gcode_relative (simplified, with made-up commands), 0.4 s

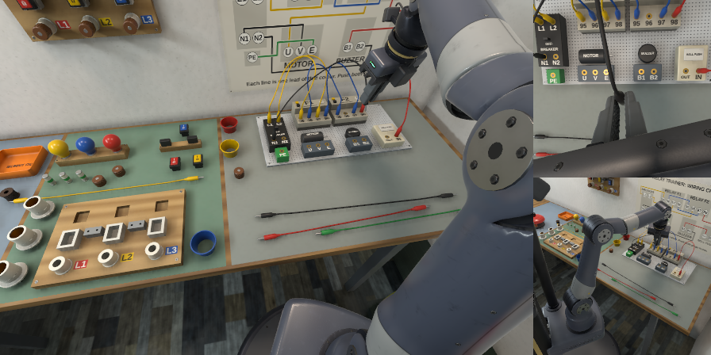R 561 125 215, 20 19 -96, 70 -71 1, 10. Base. Head 20 52. Camera 12 179 545, 58 21 -79, 34 -94 0

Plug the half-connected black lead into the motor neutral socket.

G91 G1 X-11.9 Y57.9 Z-77.0 A11.4 B-11.1 C-14.2 S0.0
